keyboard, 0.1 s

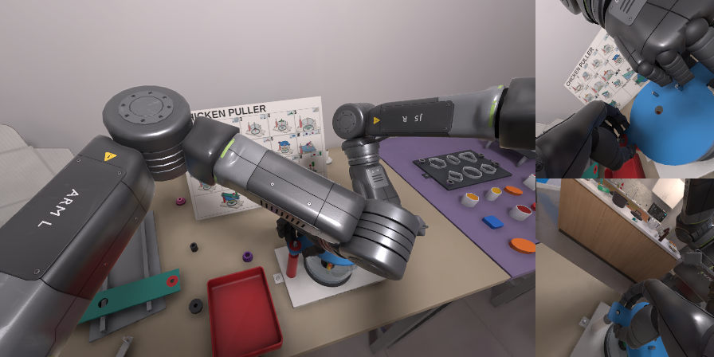R 229 400 310, 7 100 -3, 26 -4 -96, 30, tips 15 25 124, 24 70 125, 7 70 125, -11 42 56, -22 42 51. L 71 407 263, -21 98 4, 28 10 -95, 28, tips 15 -26 124, 21 -69 125, 4 -68 124, -12 -60 120, -28 -66 110. Base. Camera 546, 0 66 75, 100 0 0

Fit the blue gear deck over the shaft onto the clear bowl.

R> f2 w1 j1 x15 L> f1 s1 x15
